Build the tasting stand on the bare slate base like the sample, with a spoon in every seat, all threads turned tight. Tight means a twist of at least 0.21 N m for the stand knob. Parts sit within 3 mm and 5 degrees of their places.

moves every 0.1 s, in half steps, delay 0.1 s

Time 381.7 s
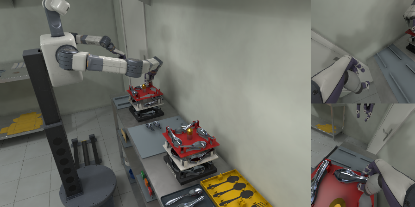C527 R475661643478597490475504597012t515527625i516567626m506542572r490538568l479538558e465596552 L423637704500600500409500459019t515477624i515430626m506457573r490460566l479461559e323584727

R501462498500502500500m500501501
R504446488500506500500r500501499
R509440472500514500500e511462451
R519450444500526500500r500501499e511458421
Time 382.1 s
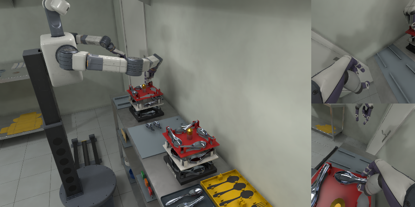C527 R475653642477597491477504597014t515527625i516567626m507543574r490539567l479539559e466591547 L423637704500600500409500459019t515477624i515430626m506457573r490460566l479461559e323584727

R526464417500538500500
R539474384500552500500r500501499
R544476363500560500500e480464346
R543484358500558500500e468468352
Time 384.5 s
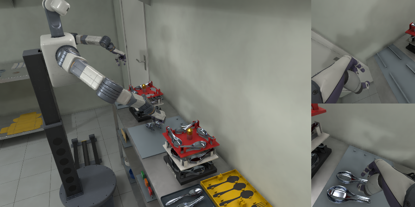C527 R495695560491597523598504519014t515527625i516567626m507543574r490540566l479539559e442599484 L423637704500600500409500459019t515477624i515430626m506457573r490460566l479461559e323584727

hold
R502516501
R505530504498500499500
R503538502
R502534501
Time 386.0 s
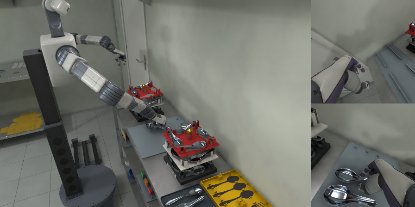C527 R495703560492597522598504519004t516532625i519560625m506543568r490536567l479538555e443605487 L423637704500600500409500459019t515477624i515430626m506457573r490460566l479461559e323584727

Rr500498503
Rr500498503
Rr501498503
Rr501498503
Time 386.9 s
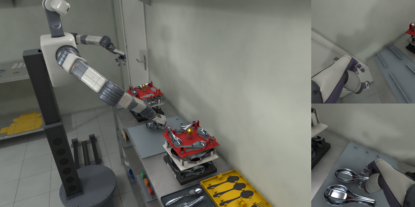C527 R495703560492597522598504519002t516533625i521560625m506541564r491531577l479538554e443605487 L423637704500600500409500459019t515477624i515430626m506457573r490460566l479461559e323584727

R500482500
R499460502e501470488
R500426510
R496398522500498500500
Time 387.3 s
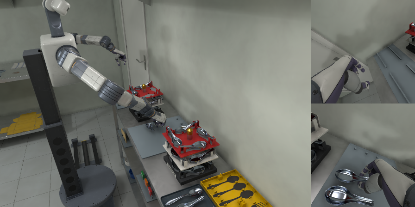C527 R495698560492597522598504519002t516533625i521560625m506541564r491530577l479538554e443602486 L423637704500600500409500459019t515477624i515430626m506457573r490460566l479461559e323584727

R494376535
R491364546
R491360553500498500500e504452491
R491364556e510458500
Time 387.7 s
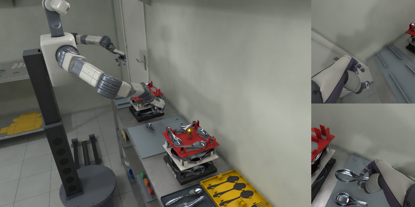C527 R494674568492597522598504520002t516533625i521560625m506541564r491530577l479538554e443593483 L423637704500600500409500459019t515477624i515430626m506457573r490460566l479461559e323584727

R489376559502496501500e516464509
R489394562
R492428568
R493458580
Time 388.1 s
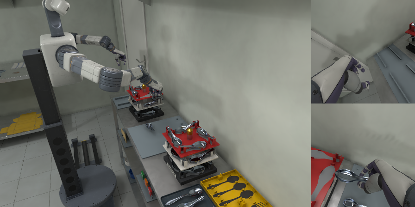C527 R492651579491597523597504522002t516533625i521560625m506541564r491530577l479538554e446586484 L423637704500600500409500459019t515477624i515430626m506457573r490460566l479461559e323584727

R498486603500498500500
R504500625
R507510638500498500500e564520622
R508516633500498500500e553520624
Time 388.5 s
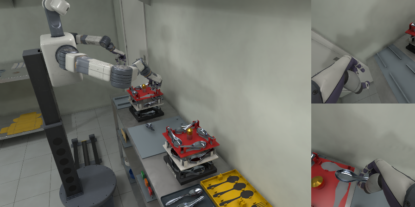C527 R492648599491597522597504523002t516533625i521560625m506541564r491530577l479538554e455588498 L423637704500600500409500459019t515477624i515430626m506457573r490460566l479461559e323584727

R508528603e534518598
R504538568
R502542531
R502536511
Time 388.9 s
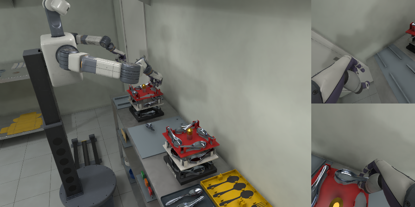C527 R493654618490597522597504524002t516533625i521560625m506541564r491530577l479538554e463592518 L423637704500600500409500459019t515477624i515430626m506457573r490460566l479461559e323584727

R502524501
R500510500
hold
hold
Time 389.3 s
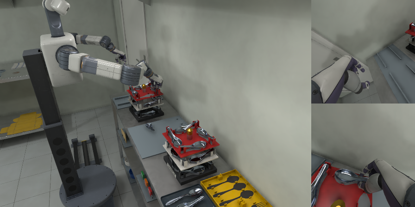C527 R493658619491597522597504524002t516533625i521560625m506541564r491530577l479538554e463595520 L423637704500600500409500459019t515477624i515430626m506457573r490460566l479461559e323584727

hold
hold
R500506500500498500500
R500512500500496500500
R498516499
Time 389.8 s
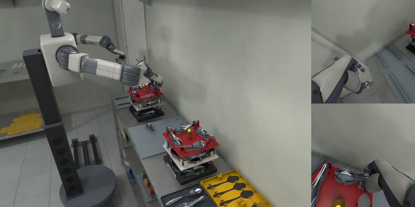C527 R493658619491597522597504524002t516533625i521560625m506541564r491530577l479538554e463595520 L423637704500600500409500459019t515477624i515430626m506457573r490460566l479461559e323584727

R498516499
hold
R500506500
hold
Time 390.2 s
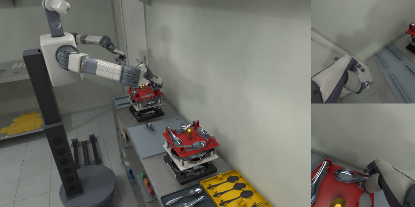C527 R493661618490597522597504525002t516533625i521560625m506541564r491530577l479538554e463596520 L423637704500600500409500459019t515477624i515430626m506457573r490460566l479461559e323584727

hold
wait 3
Rt499493500i495508500m501502509r499508491l500501504
hold
R500498500i496506500l500501504
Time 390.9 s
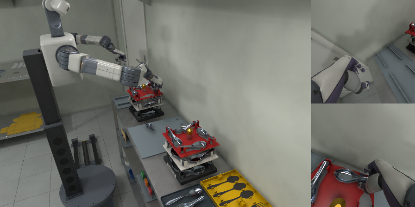C527 R493661618490597522597504525007t515531625i518563626m506541568r490534572l479538556e463597520 L423637704500600500409500459019t515477624i515430626m506457573r490460566l479461559e323584727

R500492500i498502500m500502504
R500476500m499501502r500501499
R500456500l500500501
R500432500e506462495
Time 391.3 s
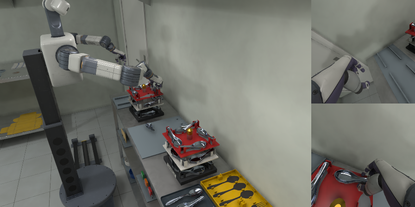C527 R493657618491597522597504525014t515527625i515567626m506543574r490539568l479539559e463595519 L423637704500600500409500459019t515477624i515430626m506457573r490460566l479461559e323584727

R500420500r500501499
R500428500
R500450500499500502500
R500472500r500501499
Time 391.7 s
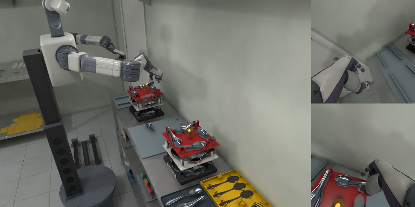C527 R493644618491597522597504525014t515527625i515567626m506543574r490539567l479539560e464589519 L423637704500600500409500459019t515477624i515430626m506457573r490460566l479461559e323584727

hold
hold
hold
B501503500
R500500500 B501511498
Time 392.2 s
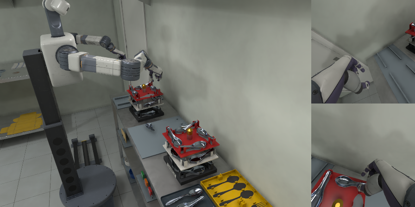C527 R493642618490597522597504525014t515527625i515567626m506543574r490540566l479539560e464587519 L423637704500600500409500459019t515477624i515430626m506457573r490460566l479461559e323584727

B501523495
B503535493
B504546492
B503555490
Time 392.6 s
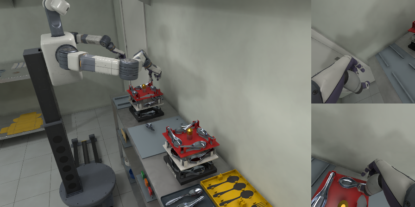C527 R490642626490597522597504524014t515527625i515567626m506543574r490540566l479539560e458587529 L421636712500600501408500460019t515477624i515430626m506457573r490460566l479461559e321584740

B503561488
B503564488
B503567487
B502566487
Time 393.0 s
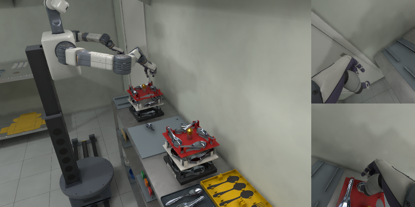C527 R481642646491597522598504521014t515527625i515567626m506543574r490540566l479539560e446587550 L416637735500600500407500463019t515477624i515430626m506457573r490460566l479461559e317584765

B501563488
B501556490
B500548491
B499539492
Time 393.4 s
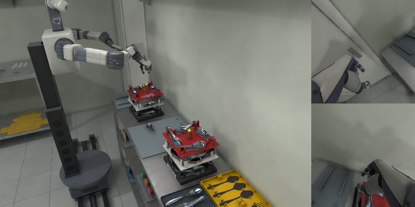C527 R474642664492597522598504518014t515527625i515567626m506543574r490540566l479539560e438587565 L411637755500600500406500466019t515477624i515430626m506457573r490460566l479461559e314584784

B500528495
B500515497
hold
hold
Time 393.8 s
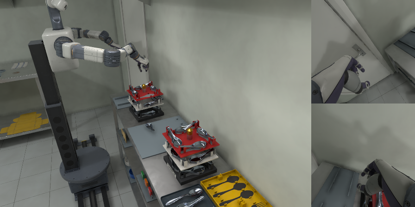C527 R470642673492597522599504516014t515527625i515567626m506543574r490540566l479539560e432587576 L408637765500600500405500467019t515477624i515430626m506457573r490460566l479461559e312584796

hold
R501500498
hold
hold
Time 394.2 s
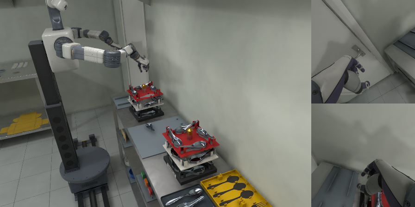C527 R470642671492597523599504516014t515527625i515567626m506543574r490540566l479539560e432587575 L409636763500600501405500468019t515477624i515430626m506457573r490460566l479461559e312584796

hold
hold
hold
R501498482
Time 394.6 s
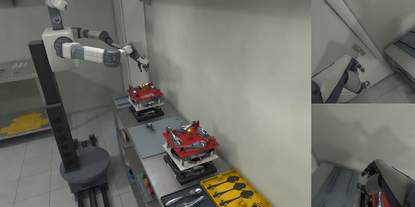C527 R470642672492597523599504516014t515527625i515567626m506543574r490540566l479539560e432587575 L409637764500600500405500468019t515477624i515430626m506457573r490460566l479461559e312584796

R503496464
R506494431
R509494400
R510492371e442484395
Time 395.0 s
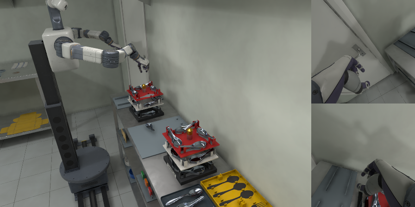C527 R471641666492597522599504516014t515526625i515567626m506543574r490540566l479539560e429587570 L409637764500600500405500468019t515477624i515430626m506457573r490460566l479461559e312584796

R513490351e427476386
R513492347e418478392
R513496347e413480403
R511506362
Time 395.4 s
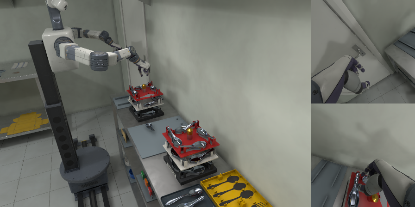C527 R473640639493597523599504516014t515526625i515567626m506543574r490540566l479539560e416583549 L409637764500600500405500468019t515477624i515430626m506457573r490460566l479461559e312584796

R511516373500498500500
R510536387
R512552388
R513574386
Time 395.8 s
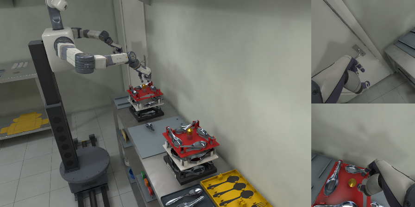C527 R475644611492597523598504517014t515526625i515567626m506543574r490540566l479539560e399581534 L409637764500600500405500468019t515477624i515430626m506457573r490460566l479461559e312584796

R515588378500498500500
R516598377
R515598378
R515600383
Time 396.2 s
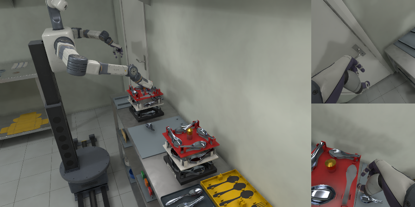C527 R478661588492597523598504518014t515526625i515567626m506543574r490540566l479539560e394583531 L409637764500600500405500468019t515477624i515430626m506457573r490460566l479461559e312584796

R515598385500498500500
R516596388
R515588394
R510582417
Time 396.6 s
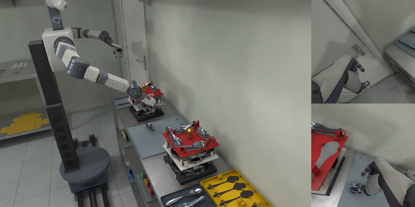C527 R481678568491597523598505519014t515526625i515567626m506543574r490540566l479539560e395586532 L409637764500600500405500468019t515477624i515430626m506457573r490460566l479461559e312584796

R506574440
R503558467e516538519
R501542487
R503522499
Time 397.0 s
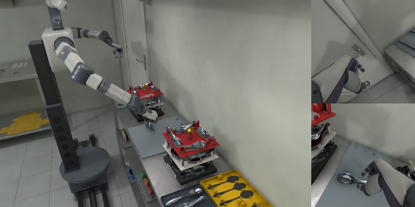C527 R482693555491597523598504519014t515526625i515567626m506543574r490540566l479539560e399596536 L409637764500600500405500468019t515477624i515430626m506457573r490460566l479461559e312584796

hold
R500500500
hold
hold
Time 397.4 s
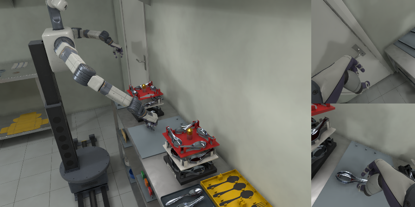C527 R482695555491597523598504519014t515526625i515567626m506543574r490540566l479539560e399597537 L409637764500600500405500468019t515477624i515430626m506457573r490460566l479461559e312584796

hold
R502514504500498500500
R504526505498496499500
R502536504e501538514
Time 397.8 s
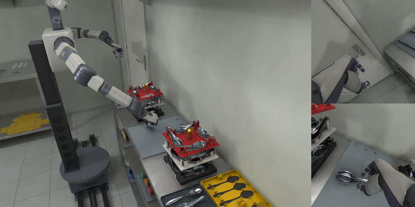C527 R482696555491597523598504519014t515526625i515567626m506543574r490540566l479539560e399598537 L409637764500600500405500468019t515477624i515430626m506457573r490460566l479461559e312584796

R502534501e497538512
R498528499
R500516500
hold
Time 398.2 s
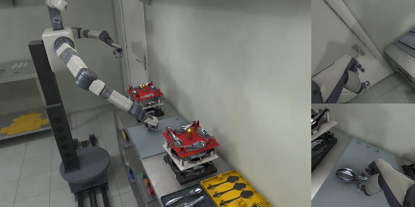C527 R483702555491597522598504520014t515526625i515567626m506543574r490540566l479539560e400604540 L409637764500600500405500468019t515477624i515430626m506457573r490460566l479461559e312584796

hold
hold
Rt501507500i504494500m500497495r500496501l501499495
R500500500i504492500m499499493
Rm499499493
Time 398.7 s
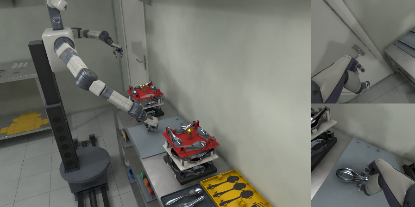C527 R483703555491597522598504520006t515531625i519563626m506542570r490537567l479538556e400605540 L409637764500600500405500468019t515477624i515430626m506457573r490460566l479461559e312584796

Ri502497500m500499494r500497503
Rt500501500
Rr500498503
Rr500498503
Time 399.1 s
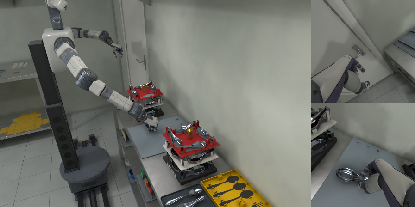C527 R483703556492597522598504520002t516533625i520560626m506541564r490534570l479538555e400605540 L409637764500600500405500468019t515477624i515430626m506457573r490460566l479461559e312584796

Rr501498504
hold
Rr500498504
Rr500499504
Rr500499503
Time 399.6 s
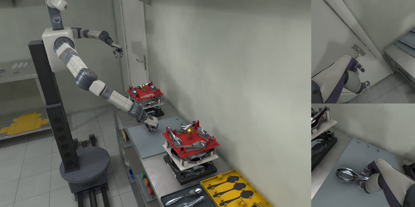C527 R483703556492597522598504520002t516533625i521560626m506541564r491531576l480538555e400605540 L409637764500600500405500468019t515477624i515430626m506457573r490460566l479461559e312584796

hold
R500490500
R500474500
R501452505500508500500
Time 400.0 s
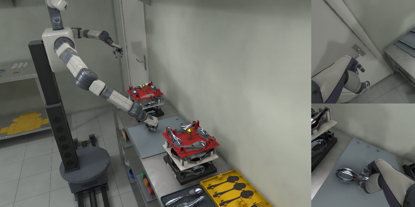C527 R483702556491597522598504520002t516533625i521560626m506541564r491531577l480538555e400605540 L409637764500600500405500468019t515477624i515430626m506457573r490460566l479461559e312584796

R502436515500518500500
R504430524500526500500
R504442524500528500500
R504458524502526501500e504446493
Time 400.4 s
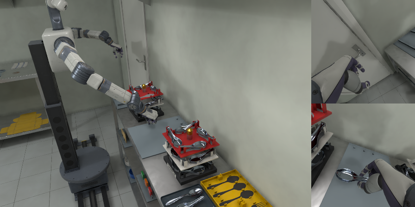C527 R483690559494597523600504509002t516533625i521560626m506541564r491531577l480538555e398594535 L409637764500600500405500468019t515477624i515430626m506457573r490460566l479461559e312584796

R504468521502524501500
R504470521502524501500
R503470523502526501500
R503466523500526500500
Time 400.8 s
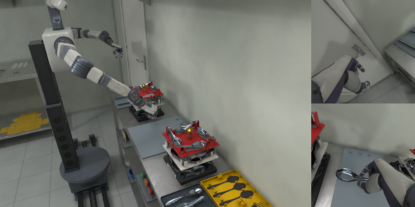C527 R484683563498597524600504493002t516533625i521560626m506541564r491531577l480538555e399586534 L409637764500600500405500468019t515477624i515430626m506457573r490460566l479461559e312584796

R506452532500536500500
R509434543500550500500e490500494
R512420554500560500500e500502500
R509404562498570499500e512500507
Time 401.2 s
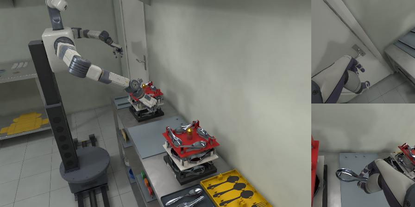C527 R485673570504597524594504466002t516533625i521560626m506541564r491531577l480538555e397584533 L409637764500600500405500468019t515477624i515430626m506457573r490460566l479461559e312584796

R503398565500570500500e530502520
R492408560500560500500e532498521
R480430553499548502500
R464452553499544502500
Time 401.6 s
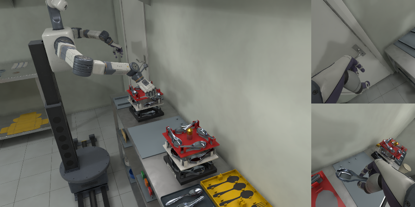C527 R486655581514597520572504430002t516533625i521560626m506541564r491531577l480538555e400584535 L409637764500600500405500468019t515477624i515430626m506457573r490460566l479461559e312584796

R450470559501546503500
R438488568501552503500
R433502572501554503500
R440522564499546502500
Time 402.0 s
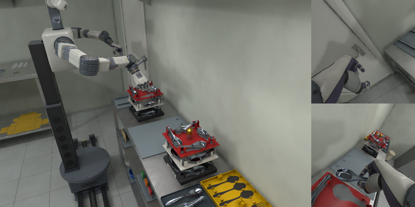C527 R476649592520597514546504411002t516533625i521560626m506541564r491531577l480538555e407586540 L409637764500600500405500468019t515477624i515430626m506457573r490460566l479461559e312584796

R456536546499532502500
R476544525501518503500
R489538510e512508514
R497524501e506500506
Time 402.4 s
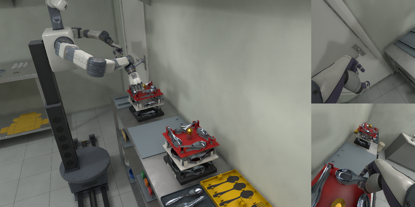C527 R469655600522597510527504404002t516533625i521560626m506541564r491531577l480538555e414591548 L409637764500600500405500468019t515477624i515430626m506457573r490460566l479461559e312584796

Re502498501
R500502500500500500500
hold
R500500500
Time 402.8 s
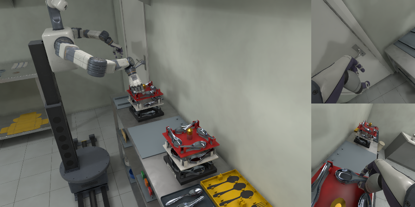C527 R469657600522597510527504404002t516533625i521560626m506541564r491531577l480538555e415591549 L409637764500600500405500468019t515477624i515430626m506457573r490460566l479461559e312584796

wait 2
R498508499500498500500
R498514499
R498518499500498500500
R500514500
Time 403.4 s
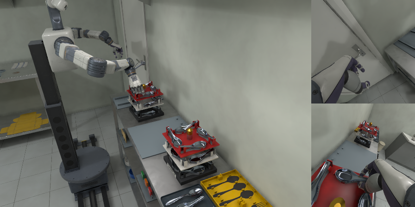C527 R468659600521597510528504404002t516533625i521560626m506541564r491531577l480538555e415592549 L409637764500600500405500468019t515477624i515430626m506457573r490460566l479461559e312584796

R500510500
hold
R500502500
hold
